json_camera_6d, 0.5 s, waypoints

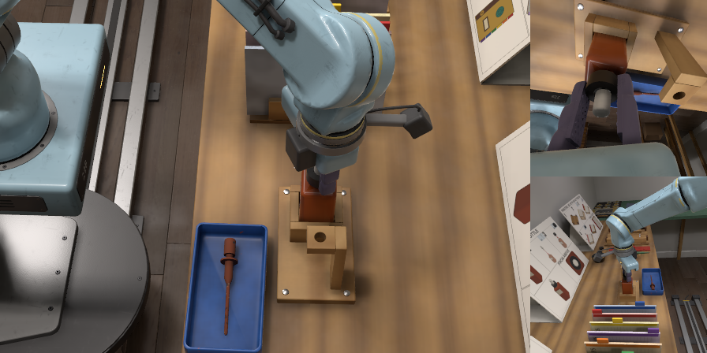R 66 4 900, 0 57 82, 39 76 -52, 29. Camera 866, 0 -56 -83
{"arm": {"position": [0.066, 0.004, 0.900], "rotation": [0.921, -0.322, 0.221, 0.391, 0.758, -0.523], "gripper": 0.029}}

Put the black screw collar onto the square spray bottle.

{"arm": {"position": [0.052, 0.003, 0.903], "rotation": [0.790, 0.501, -0.354, -0.613, 0.650, -0.448], "gripper": 0.001}}
